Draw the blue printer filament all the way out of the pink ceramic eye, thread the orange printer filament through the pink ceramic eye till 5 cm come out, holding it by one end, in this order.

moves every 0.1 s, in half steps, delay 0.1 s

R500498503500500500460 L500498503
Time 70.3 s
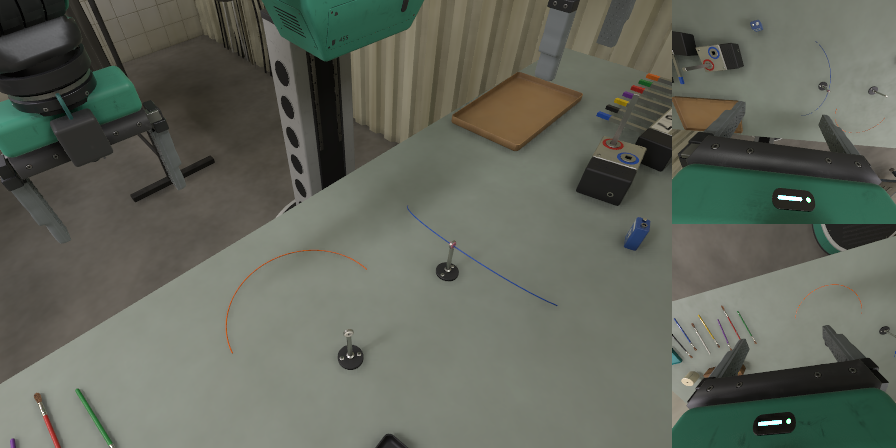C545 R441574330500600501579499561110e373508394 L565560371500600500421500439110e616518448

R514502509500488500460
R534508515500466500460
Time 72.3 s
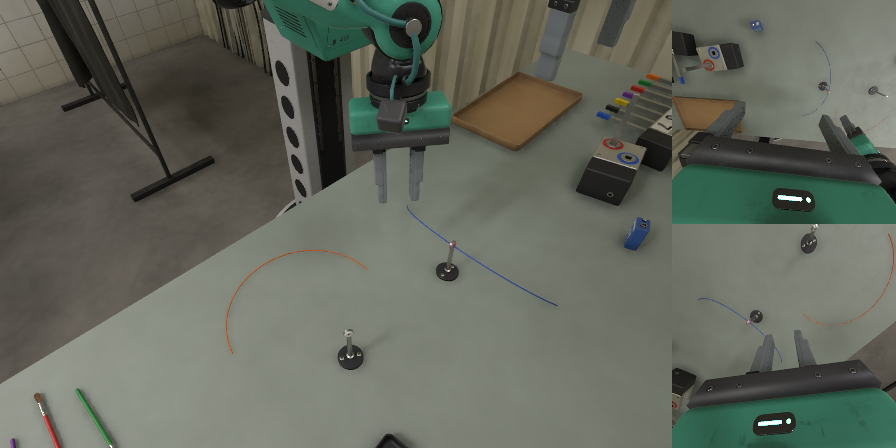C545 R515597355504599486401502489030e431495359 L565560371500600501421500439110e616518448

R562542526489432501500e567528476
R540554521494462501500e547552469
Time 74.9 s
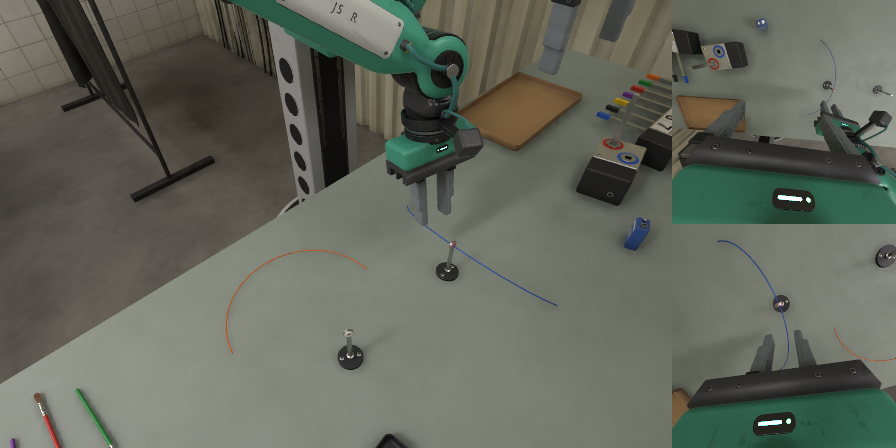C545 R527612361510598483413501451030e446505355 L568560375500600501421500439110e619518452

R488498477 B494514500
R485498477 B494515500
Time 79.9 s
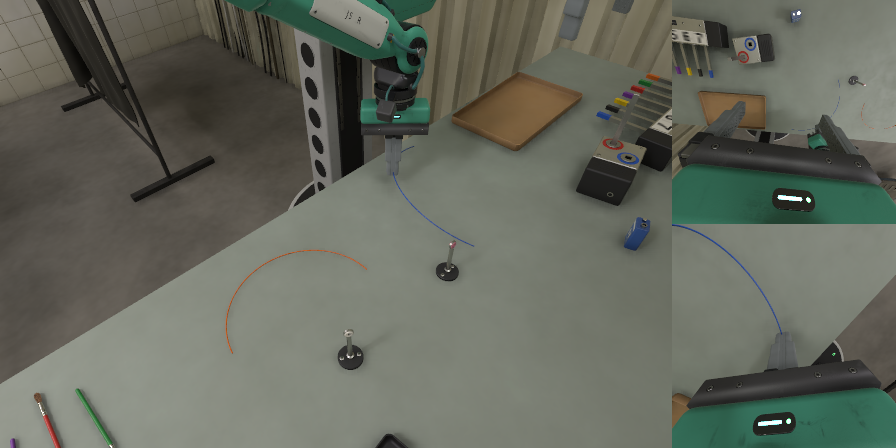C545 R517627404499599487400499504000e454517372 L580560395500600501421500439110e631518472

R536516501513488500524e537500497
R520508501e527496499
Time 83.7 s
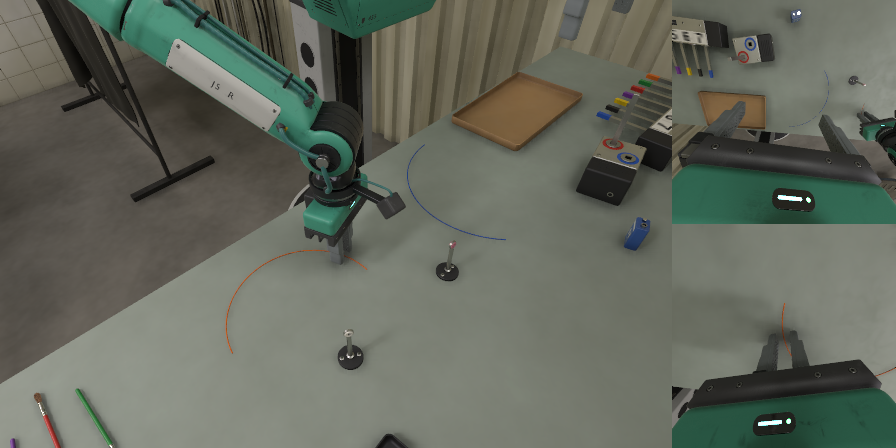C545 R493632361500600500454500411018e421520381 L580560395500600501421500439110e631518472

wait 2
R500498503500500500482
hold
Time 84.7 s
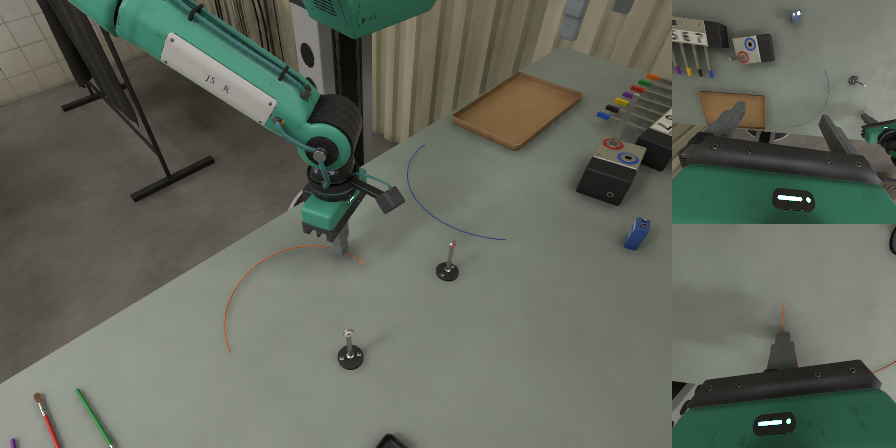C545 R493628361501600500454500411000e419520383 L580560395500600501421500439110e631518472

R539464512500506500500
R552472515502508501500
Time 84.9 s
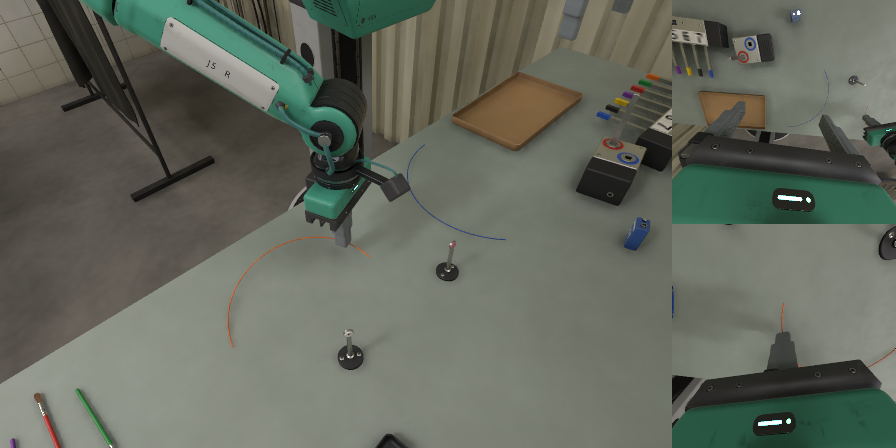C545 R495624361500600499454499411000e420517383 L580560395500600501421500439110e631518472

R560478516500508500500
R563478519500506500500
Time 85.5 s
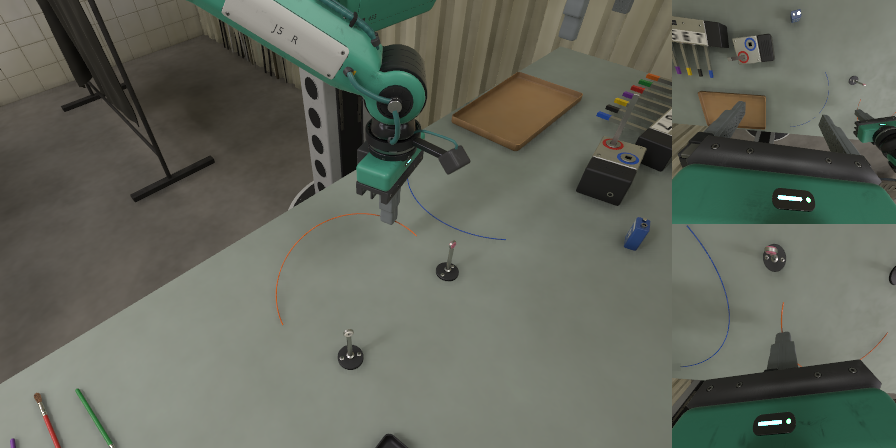C545 R513617366499600500447499415000e437509378 L580560395500600501421500439110e631518472

R532494487
R523496485
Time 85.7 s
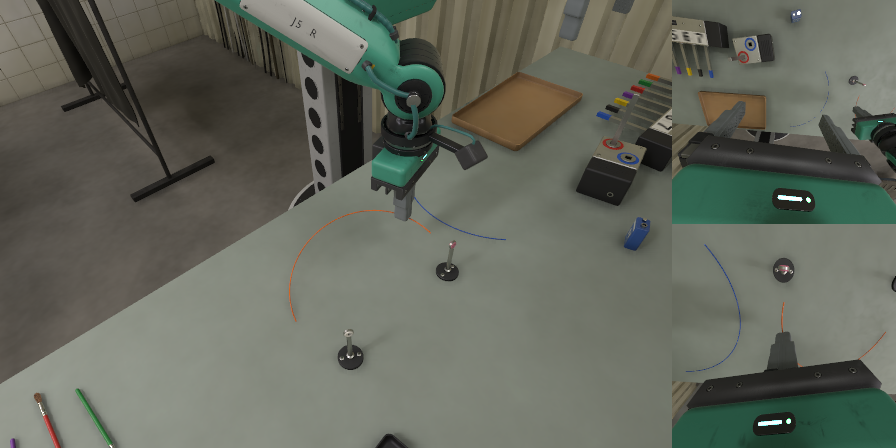C545 R517616365500600500446500416000e441509377 L580560395500600501421500439110e631518472

R515496489
R508498494
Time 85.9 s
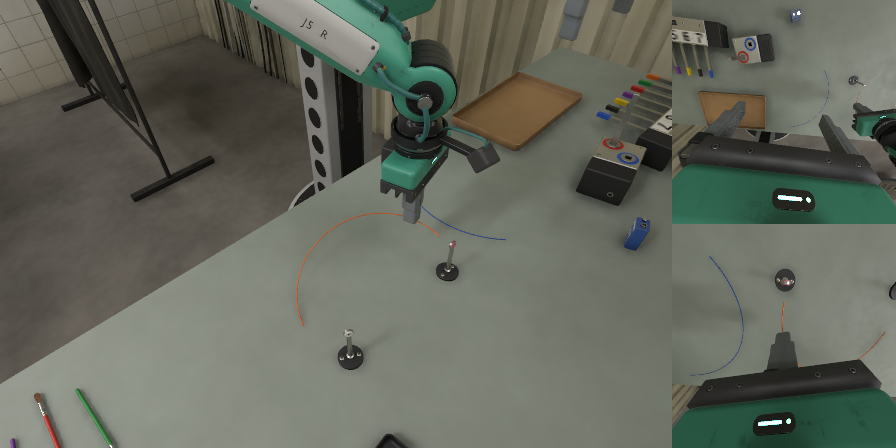C545 R520616363500600500445500416000e444509377 L580560395500600501421500439110e631518472

hold
hold
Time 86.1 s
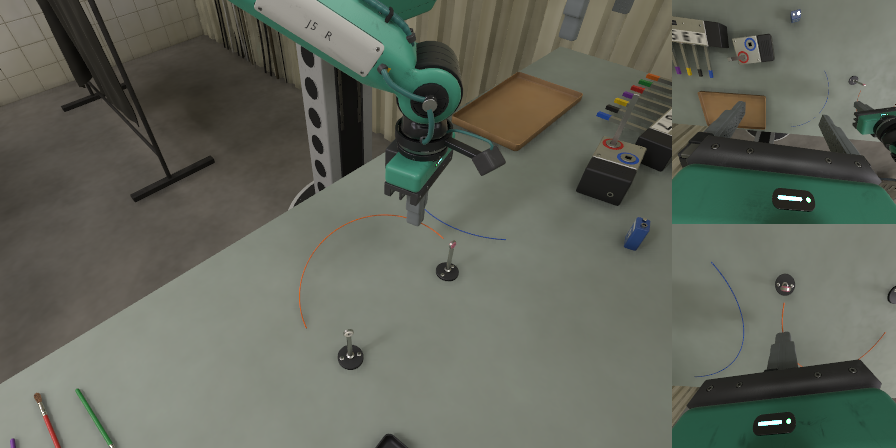C545 R521616362500600500445500416000e444509376 L580560395500600501421500439110e631518472

hold
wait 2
R503496500
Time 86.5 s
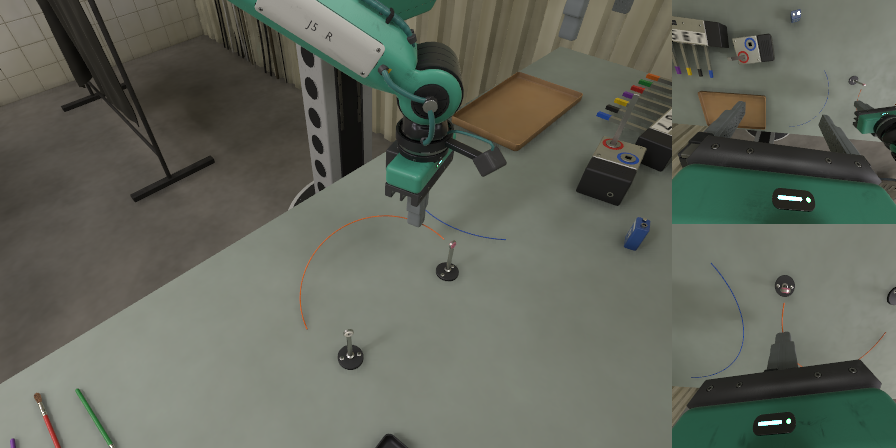C545 R521616362500600500446500416000e445509376 L580560395500600501421500439110e631518472

R507496495
R508496494
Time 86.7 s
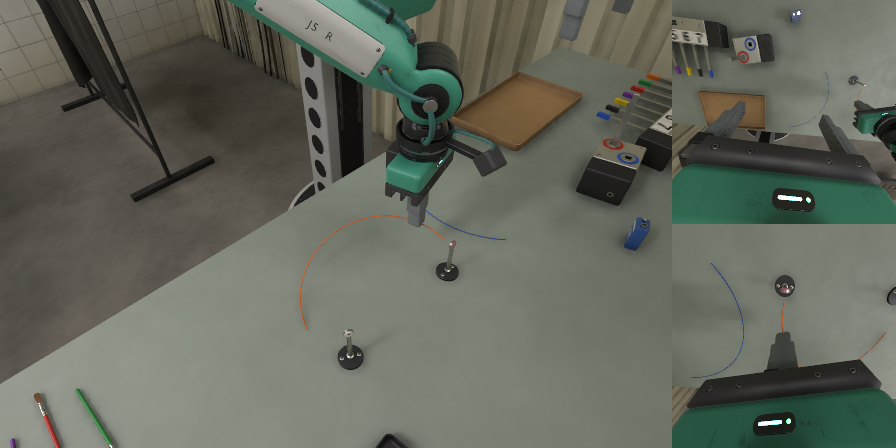C545 R521616362500600500446500416000e445509376 L580560395500600501421500439110e631518472

R508496494500502500500
R508498494497506497500
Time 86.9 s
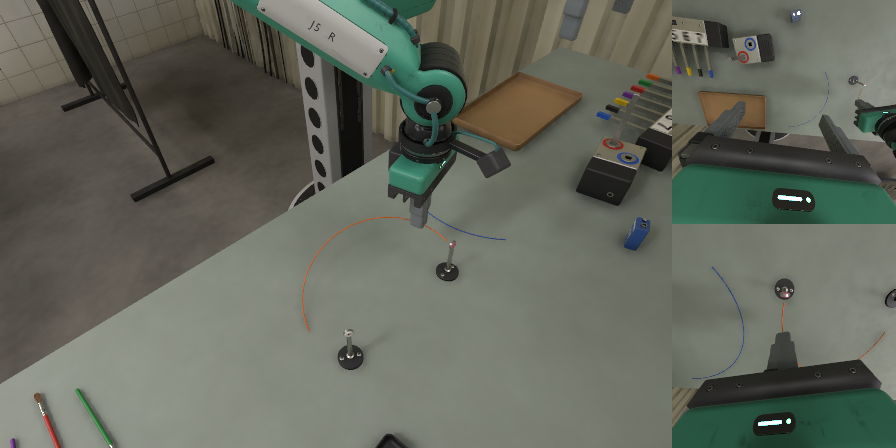C545 R522615361500600500446500416000e446509376 L580560395500600501421500439110e631518472

R509500495495508496500
R510502498494512492500
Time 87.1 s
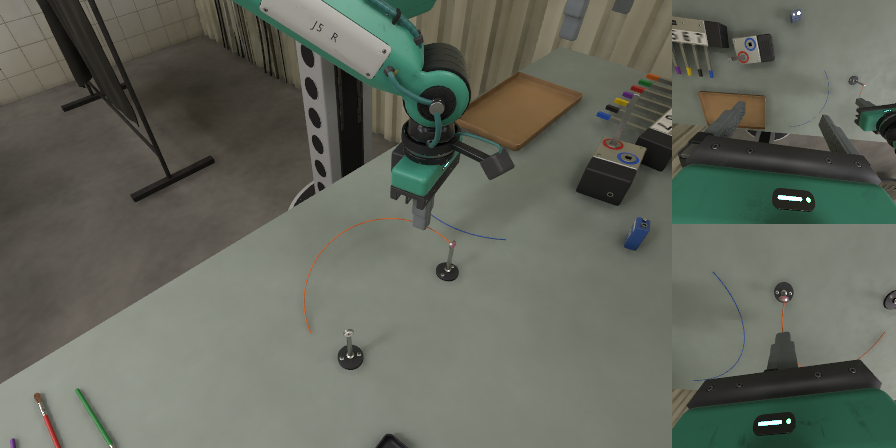C545 R523615360501600499444500417000e446509376 L580560395500600501421500439110e631518472

R511502496489516488500
R512504495487518484500
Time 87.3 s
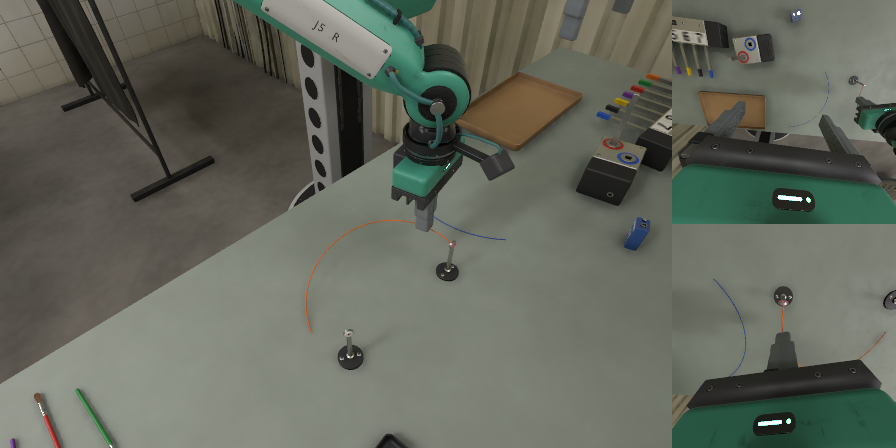C545 R524616359503600497441500419000e446509376 L580560395500600501421500439110e631518472

R512504495487520484500
R509502495484522484500
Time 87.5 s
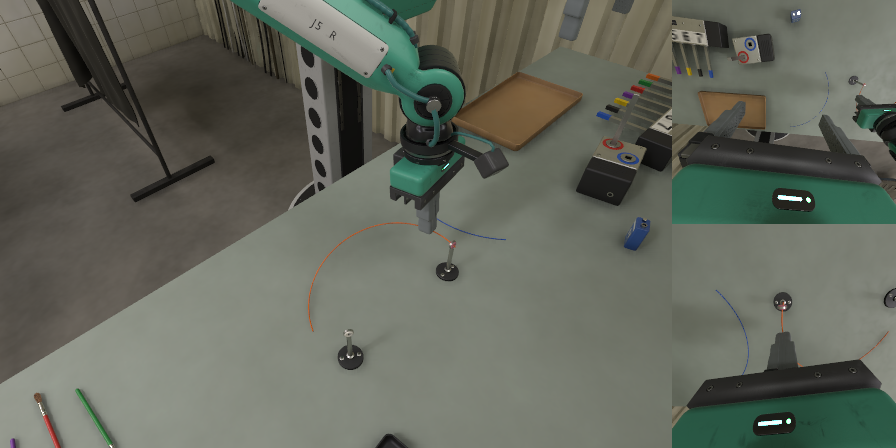C545 R525616359508599492436499423000e445508376 L580560395500600501421500439110e631518472

R511500493484524484500
R511500493483524486500
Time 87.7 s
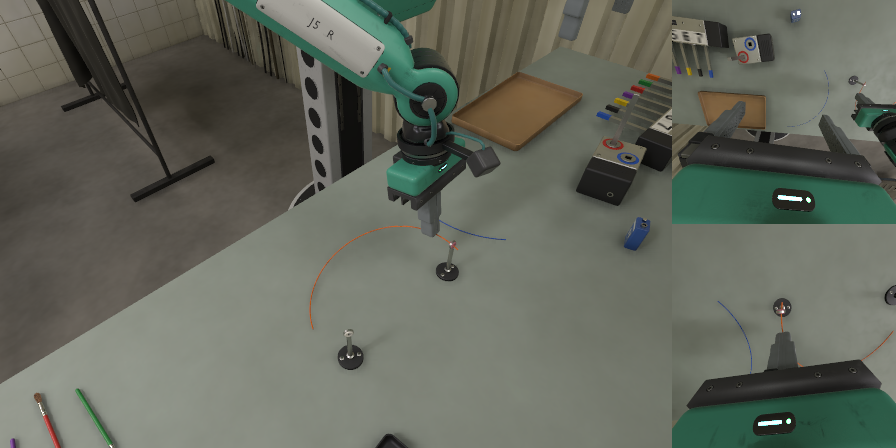C545 R526617358513598486430499429000e445508377 L580560395500600501421500439110e631518472

R511500493482522487500
R511498493482522487500
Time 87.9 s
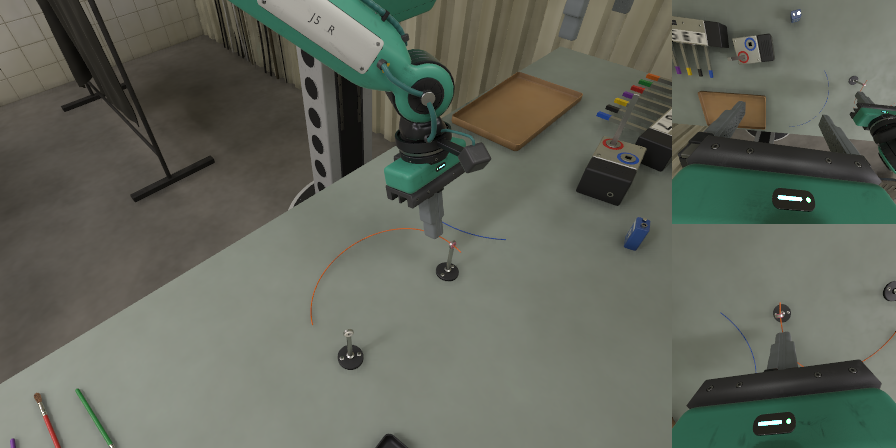C545 R527617357516597480424499435000e445507377 L580560395500600501421500439110e631518472

R508498494485520487500
R504498495489514491500
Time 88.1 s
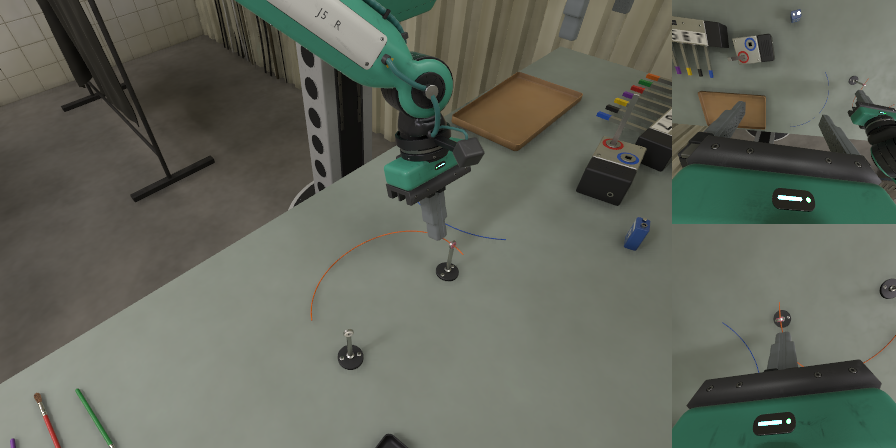C545 R529617356519594472419499442000e446507377 L580560395500600501421500439110e631518472

R502498501
hold
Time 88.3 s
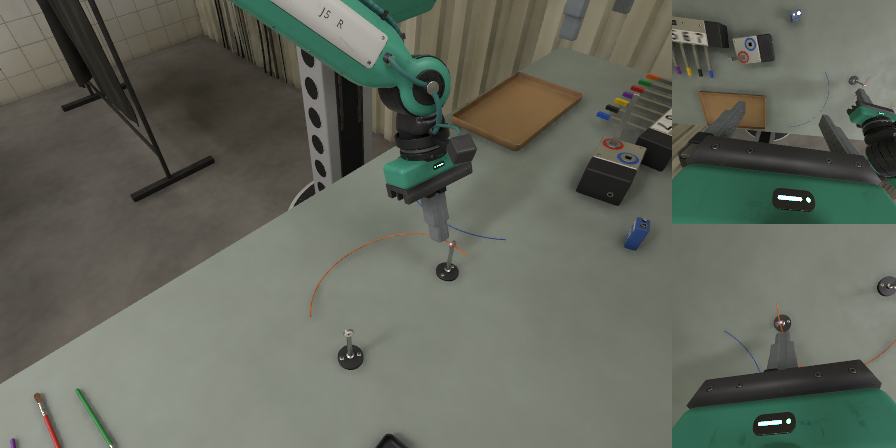C545 R529618355520592468416500446000e445508376 L580560395500600501421500439110e631518472

R500496503
R499496502500500500530
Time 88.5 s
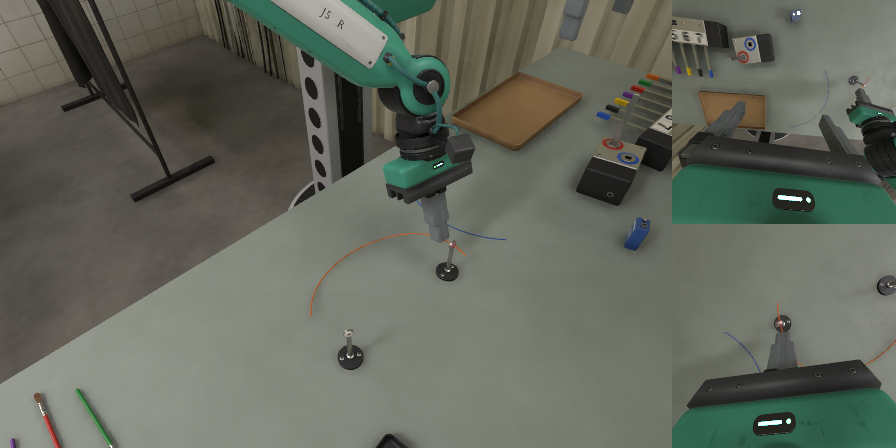C545 R529618355520592467415500447000e446508376 L580560395500600501421500439110e631518472

hold
hold
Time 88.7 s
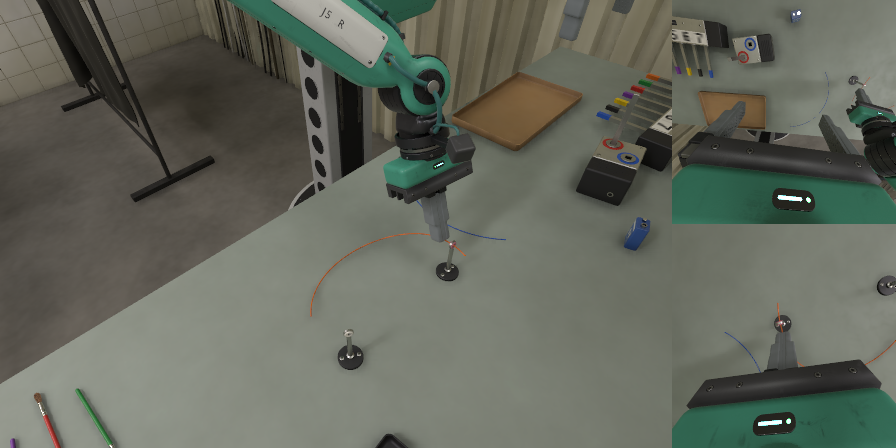C545 R529618355520592467415500447008e445508376 L580560395500600501421500439110e631518472

hold
R502498501500502500500
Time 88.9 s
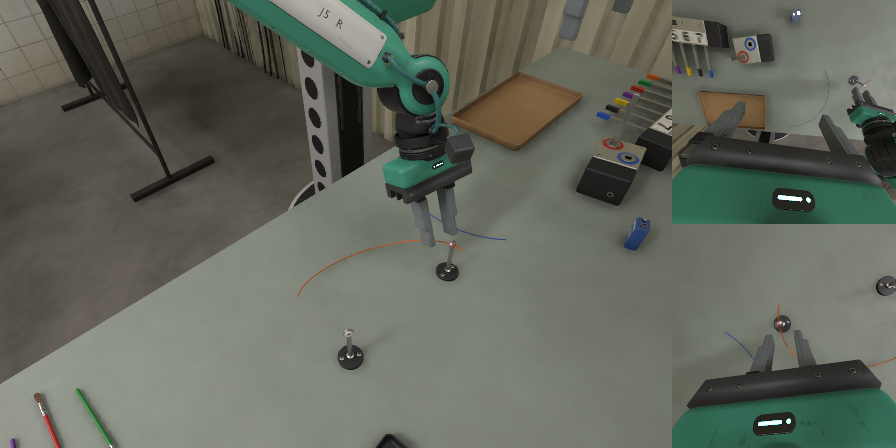C545 R529617355521592467415500447030e445508376 L580560395500600501421500439110e631518472

R505494494500510500500
R510492485500520500500
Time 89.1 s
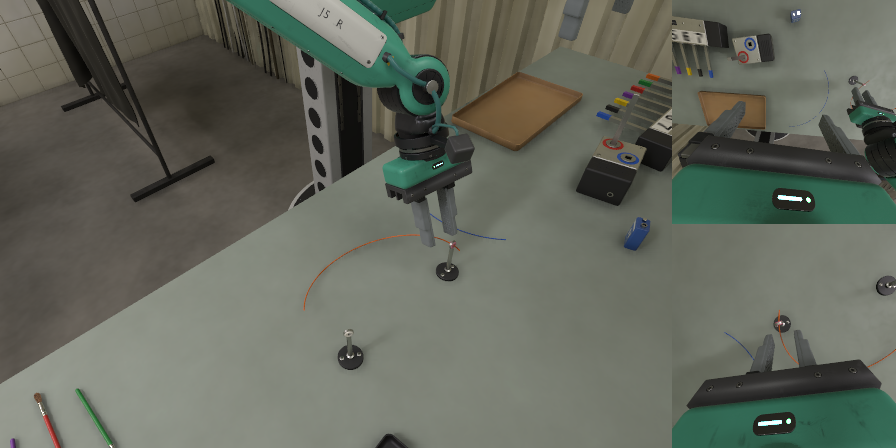C545 R529617355520592467415500447030e445508376 L580560395500600501421500439110e631518472

R514490480500524500500
R512490479500524500500
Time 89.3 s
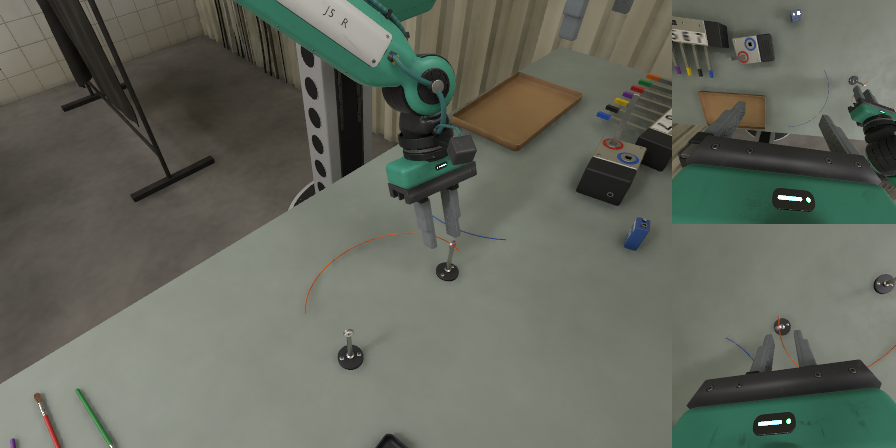C545 R530617353518592466412500453030e447508376 L580560395500600501421500439110e631518472

R512490479500524500500
R510490482500522500500e524504494
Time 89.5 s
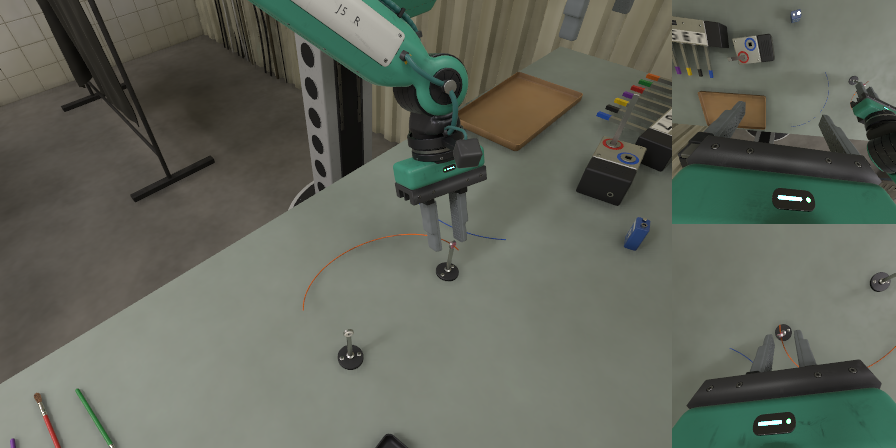C545 R531616351515592465408500461030e450507376 L580560395500600501421500439110e631518472

R508492491500514500500
hold
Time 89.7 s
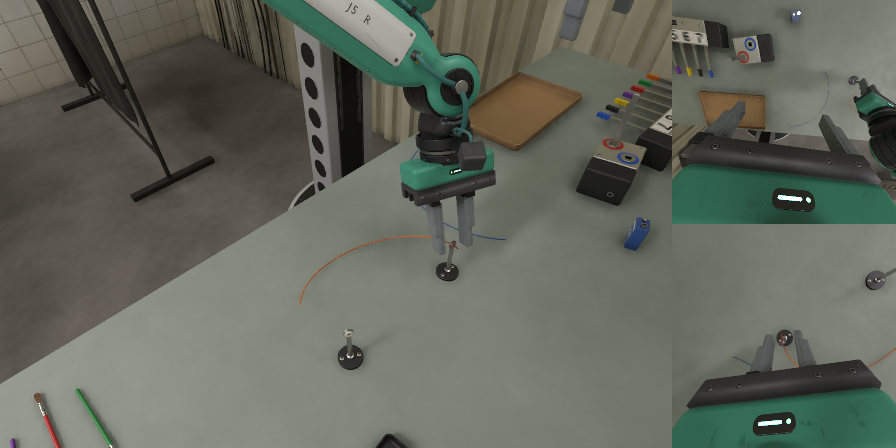C545 R533615349512592464405500468030e453507375 L580560395500600501421500439110e631518472

hold
hold
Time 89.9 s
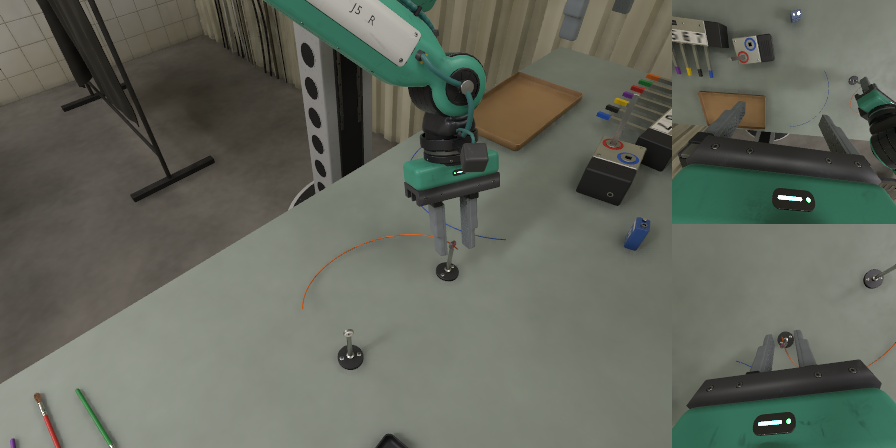C545 R533615348511593464404500471030e453507375 L580560395500600501421500439110e631518472

hold
hold
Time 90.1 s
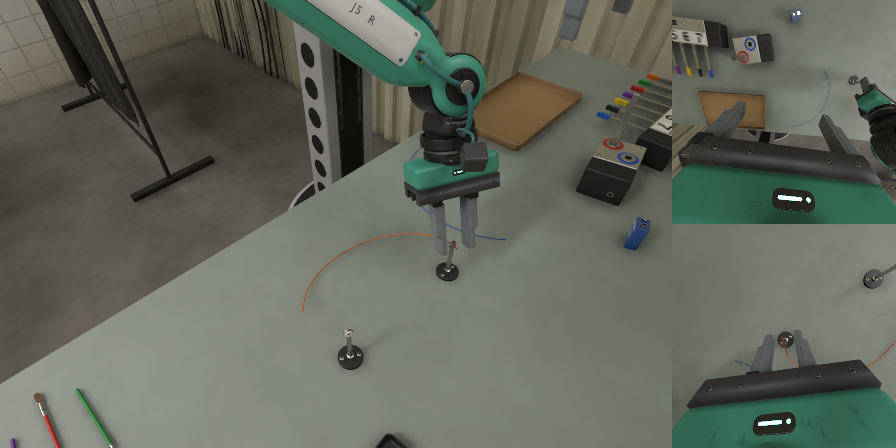C545 R533615348511592464404500471030e453507375 L580560395500600501421500439110e631518472

R499498502500500500470
hold
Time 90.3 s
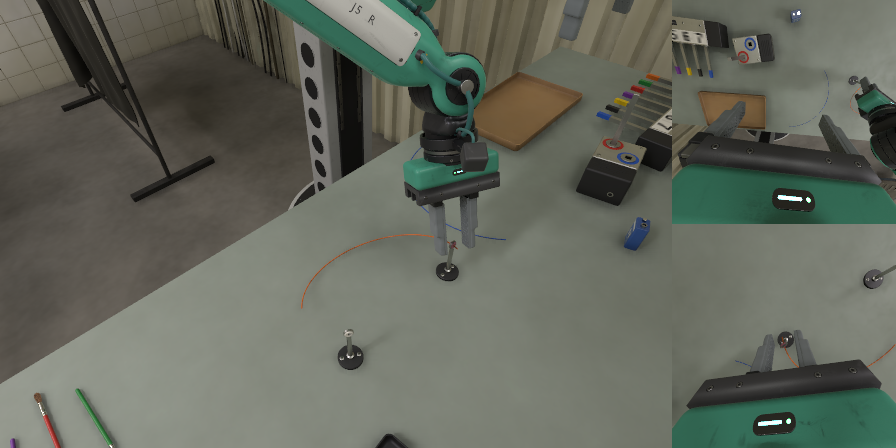C545 R533615348511592464404500471030e453507375 L580560395500600501421500439110e631518472

hold
hold
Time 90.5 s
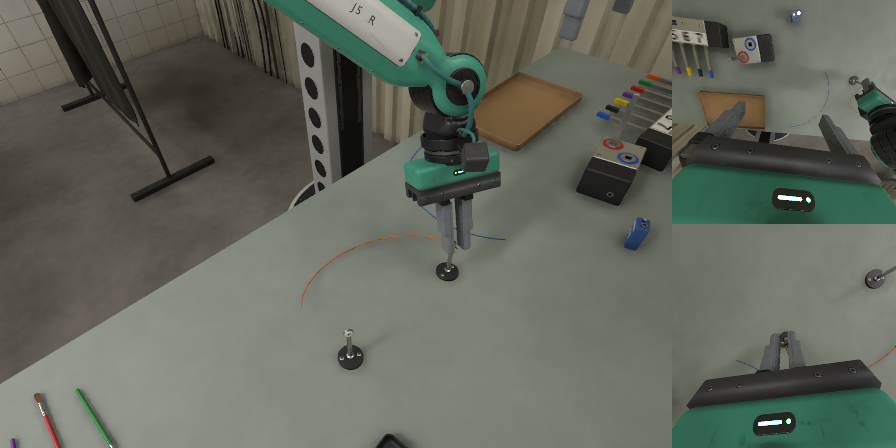C545 R533615348511593464404500471011e453507375 L580560395500600501421500439110e631518472

R496496499500506500500
R495494491500518500500
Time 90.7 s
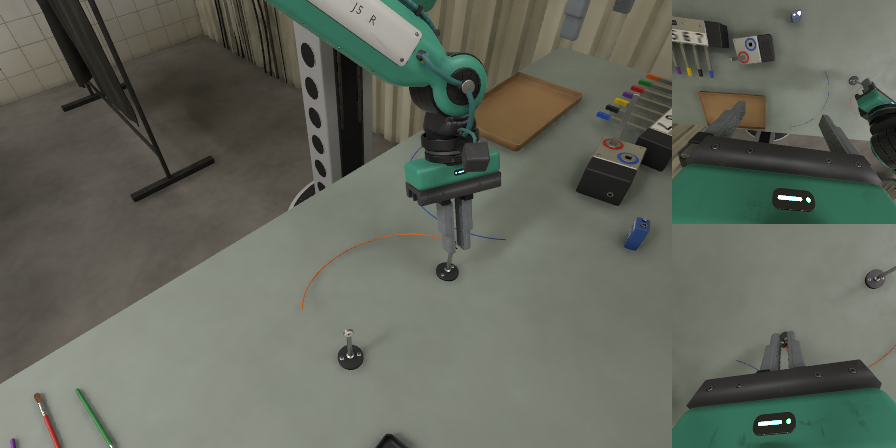C545 R533615348511593464404500471011e453507375 L580560395500600501421500439110e631518472

R494490482502530501500
R496486476502538501500
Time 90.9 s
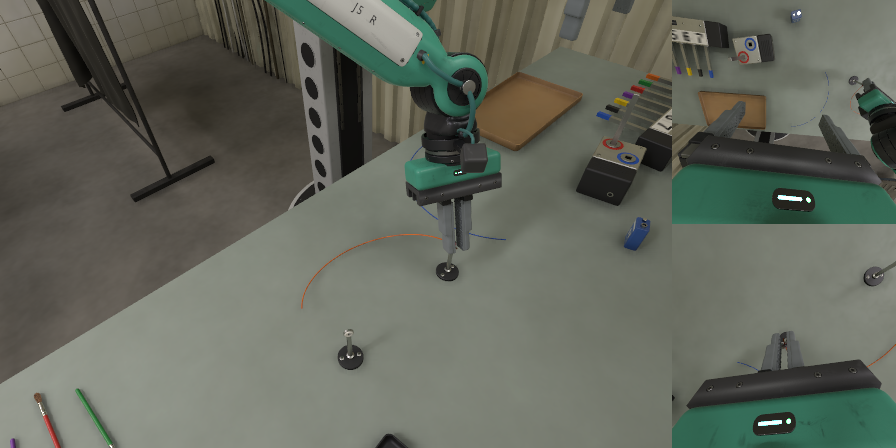C545 R533615347509593464403501476005e454507375 L580560395500600501421500439110e631518472

R495486475503544503500
R493484474503548500500
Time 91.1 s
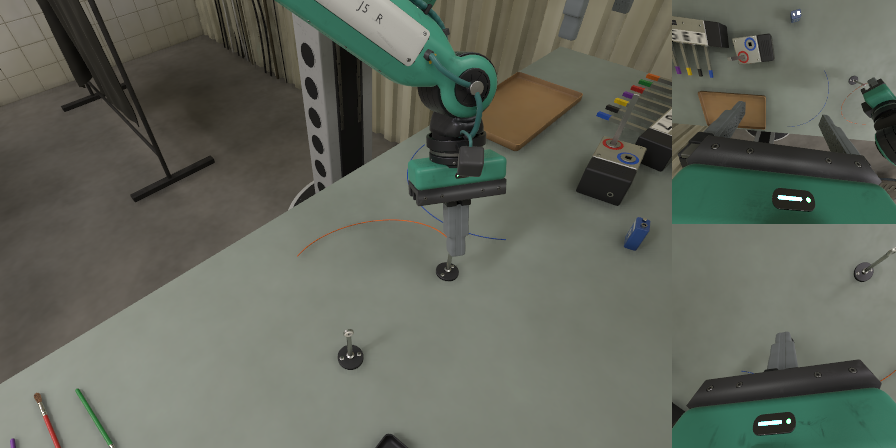C545 R532614345505593464401501489000e456507375 L580560395500600501421500439110e631518472

R492486475504546498500
R488488477507544498500
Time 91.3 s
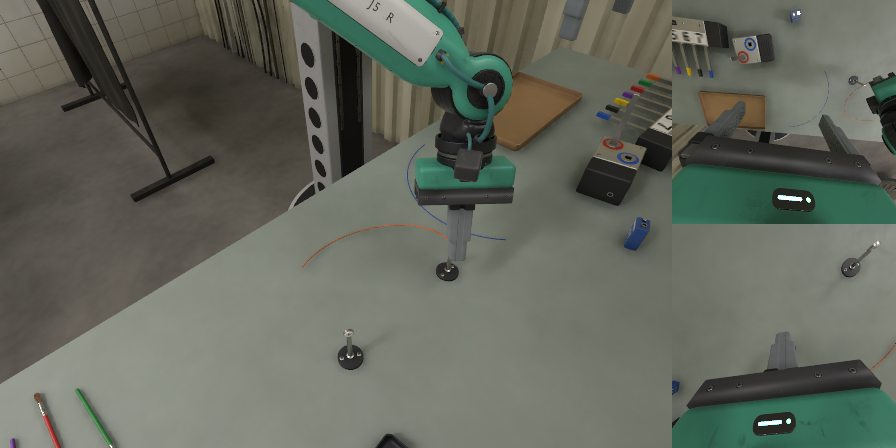C545 R532613341498594465400501506000e458506375 L580560395500600501421500439110e631518472

R485488477508544499500
R485488477507544498500
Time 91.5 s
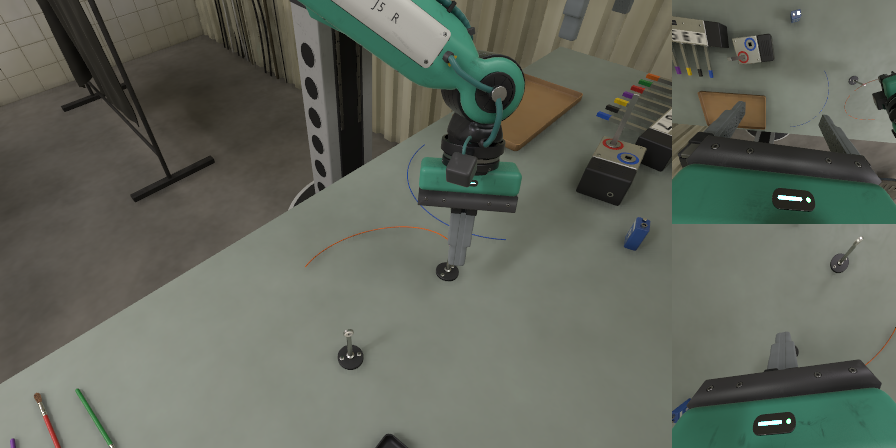C545 R531612339494594468403501522000e459506375 L580560395500600501421500439110e631518472

R487488481507538498500
R489490485504530498500
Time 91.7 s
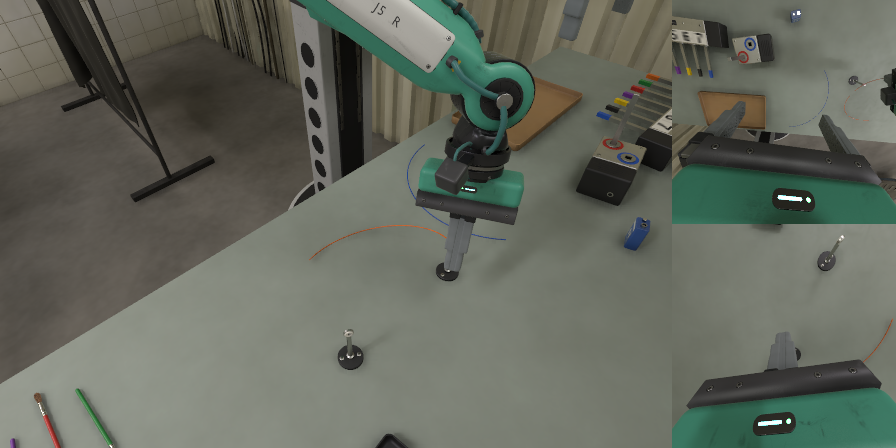C545 R529611336489595472407501538000e460507375 L580560395500600501421500439110e631518472

R492492491503520500500
hold
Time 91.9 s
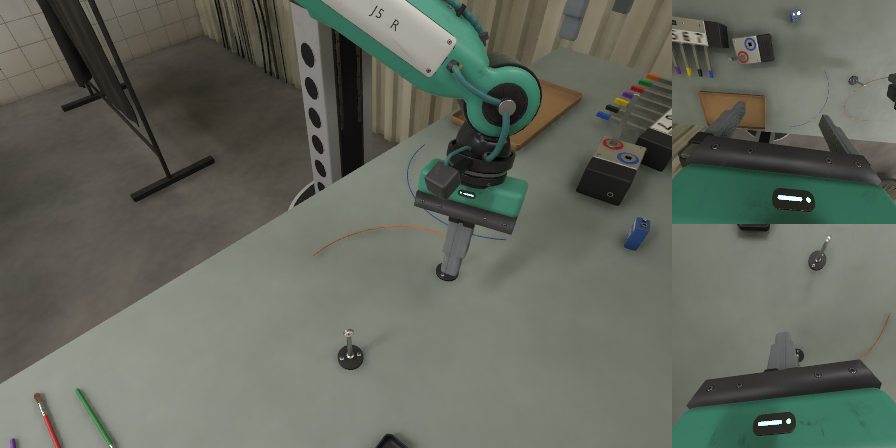C545 R528610334487596475412500548000e460507374 L580560395500600501421500439110e631518472

R499496502500502500500
hold
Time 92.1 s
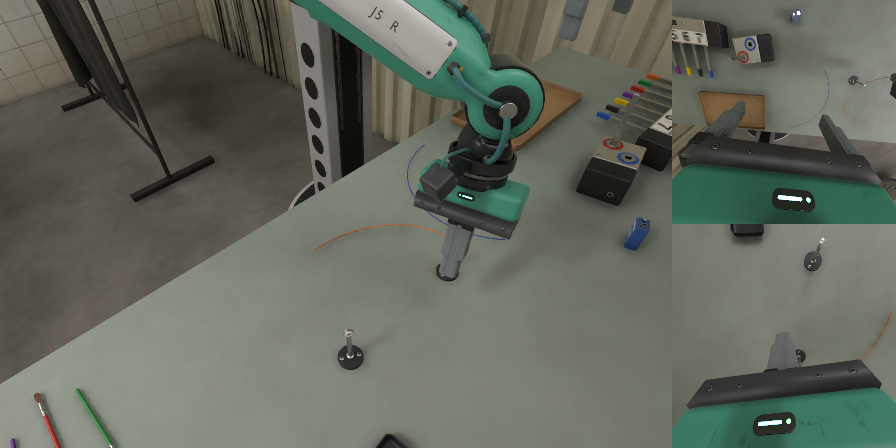C545 R528610334486596477414500552000e461507374 L580560395500600501421500439110e631518472

hold
R500498503
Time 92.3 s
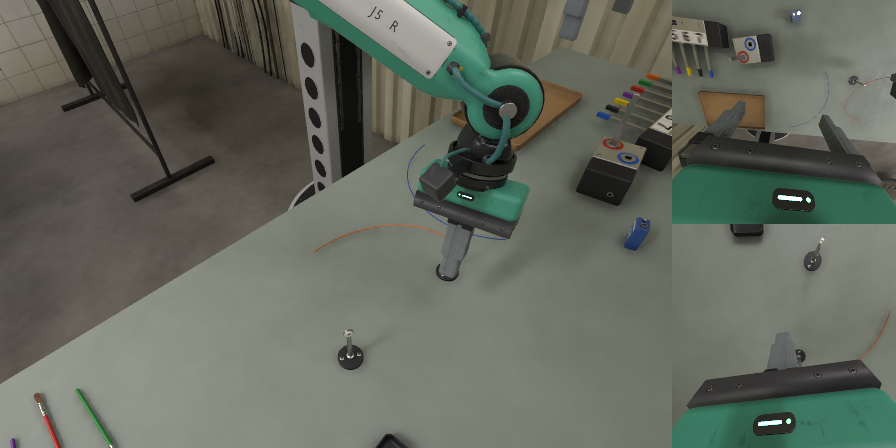C545 R528610334486596477414500552000e461507374 L580560395500600501421500439110e631518472

R500498503500500500520
hold
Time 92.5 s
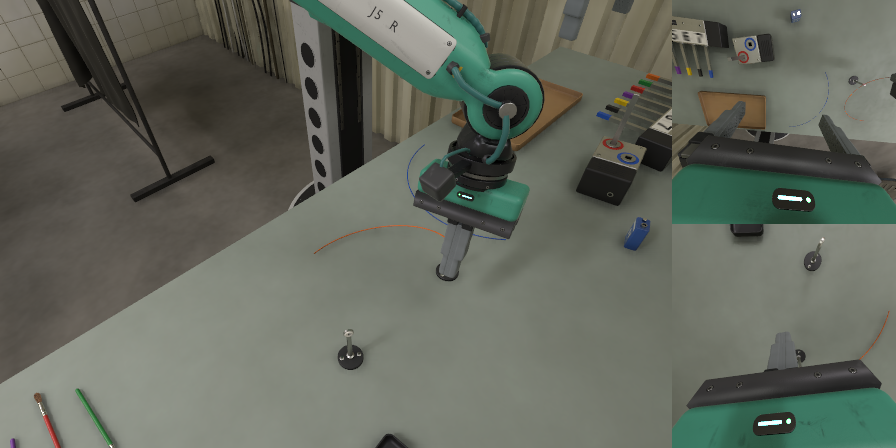C545 R528610334486596477414500552003e461507374 L580560395500600501421500439110e631518472

hold
hold
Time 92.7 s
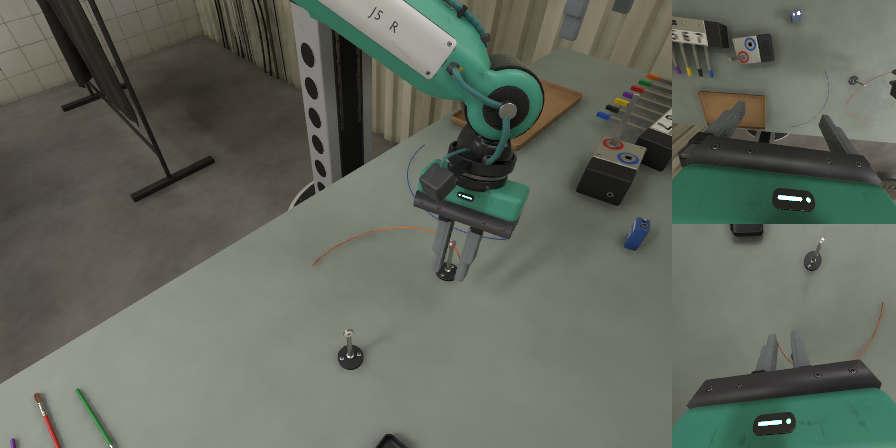C545 R528610334486596477414500552020e461508374 L580560395500600501421500439110e631518472

R502490504
R504476508
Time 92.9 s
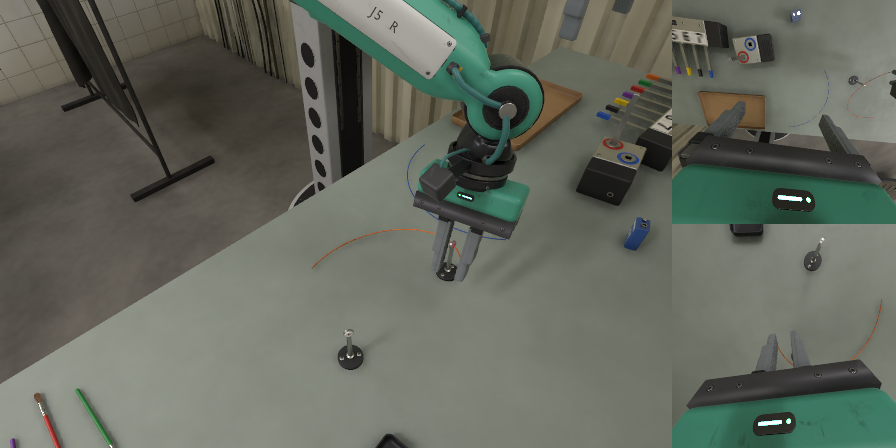C545 R528610334486596477414500552020e461508374 L580560395500600501421500439110e631518472

R503460515500500500540
R499446523
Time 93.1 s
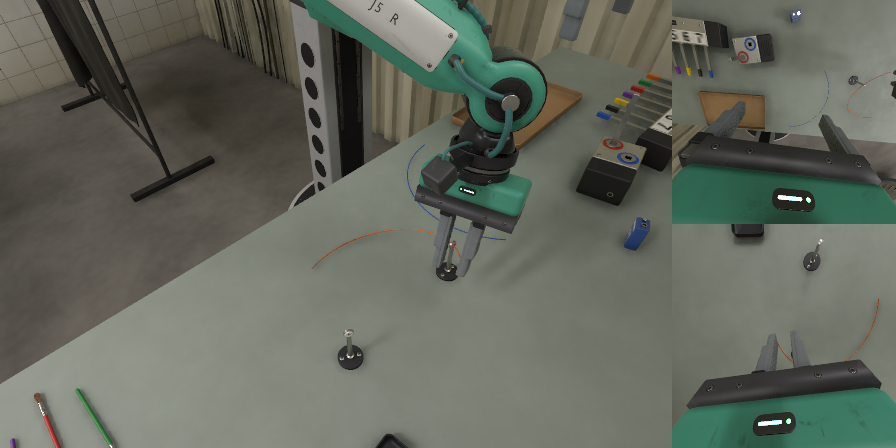C545 R528607334486596477414500552020e460507375 L580561395500600501421500439110e631518472

R487436534
R474430546e455472520
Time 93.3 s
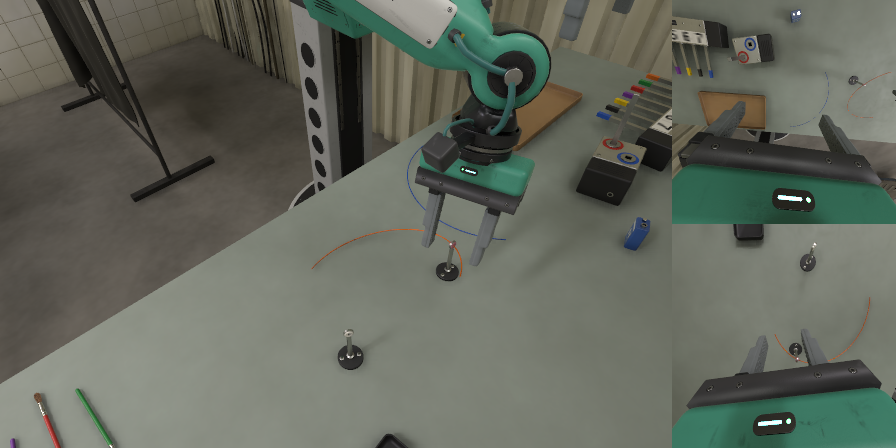C545 R528601337486596477414500552059e459504376 L580560395500600501421500439110e631518472

R469436550
R473450542
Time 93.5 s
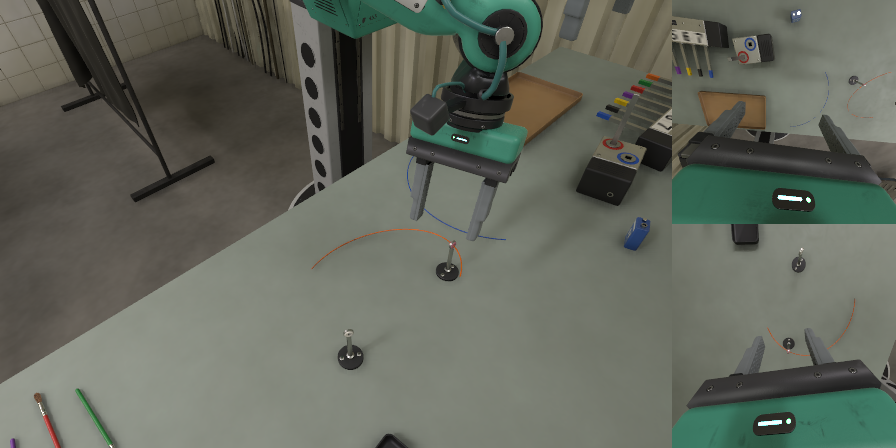C545 R525594341486596477414500552060e453500378 L580561395500600501421500439110e631518472

R483468527
R493486512
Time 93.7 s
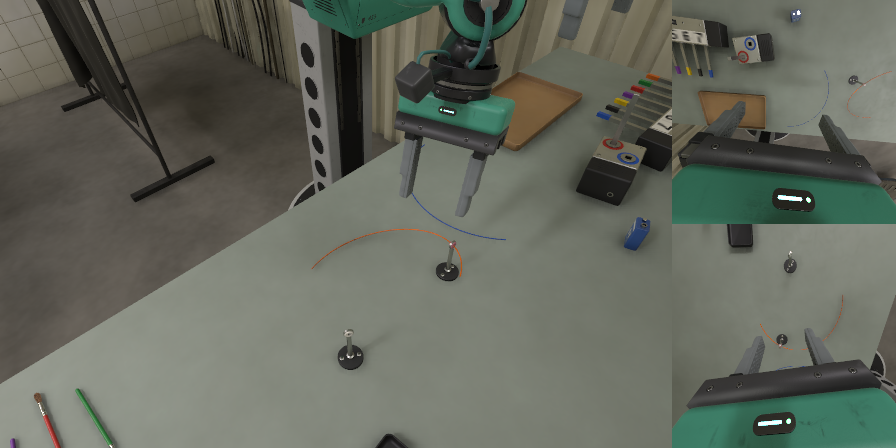C545 R522590345486596477414500552060e449498381 L580560395500600501421500439110e631518472

hold
hold
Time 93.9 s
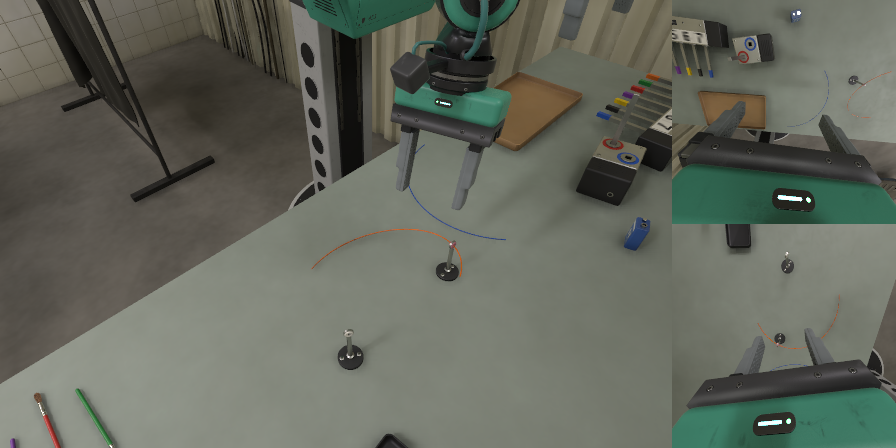C545 R521589346486596477414500552060e447497381 L580560395500600501421500439110e631518472

hold
hold
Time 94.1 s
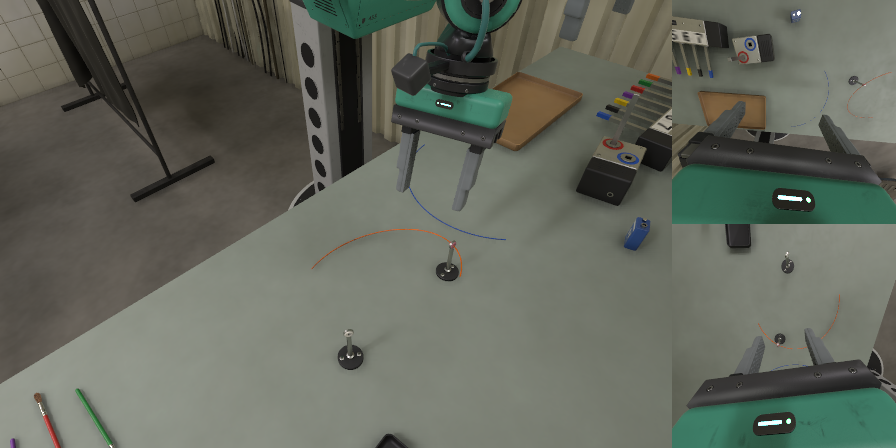C545 R522589346486596477414500552060e447497381 L580561395500600501421500439110e631518472

hold
hold
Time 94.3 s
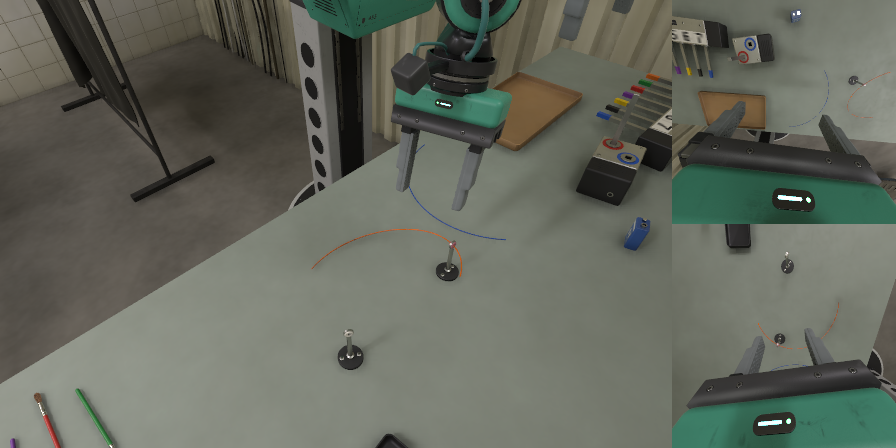C545 R521589346486596477414500552060e447497381 L580560395500600501421500439110e631518472

hold
hold
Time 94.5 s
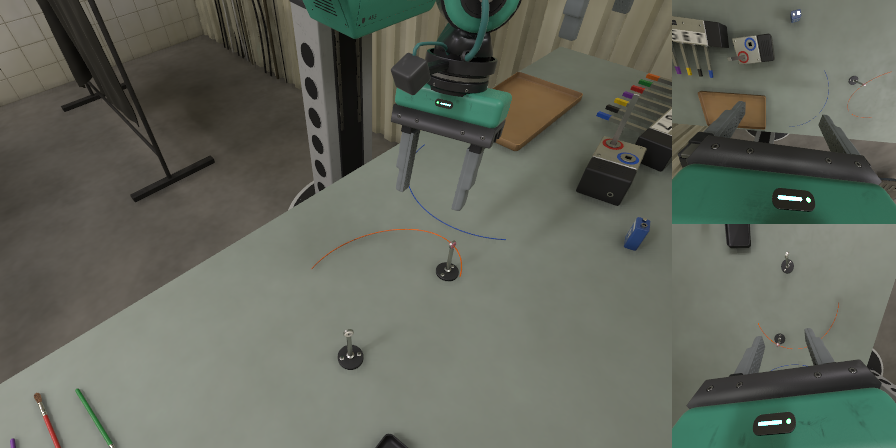C545 R522589346486596477414500552060e447497381 L580560395500600501421500439110e631518472

hold
hold
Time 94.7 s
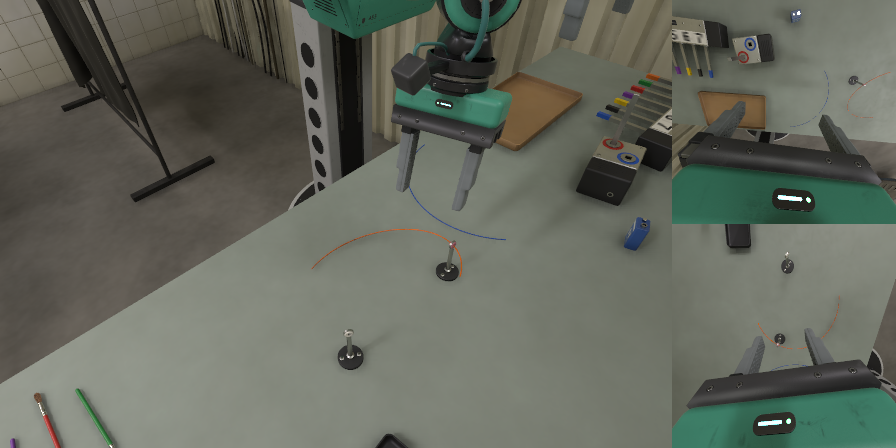C545 R522589346486596477414500552060e447497381 L580560395500600501421500439110e631518472

hold
hold
